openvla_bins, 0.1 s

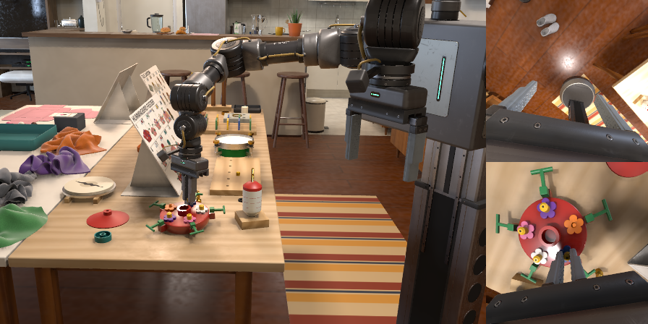R -156 101 1401, -5 96 27, -74 -22 64, 13. L 212 -1 754, -2 95 31, -52 -27 81, 110. Base. Camera 597, 2 -95 -31

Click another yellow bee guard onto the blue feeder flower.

129 128 128 126 127 130 0 128 128 128 128 128 128 255 128 128 128
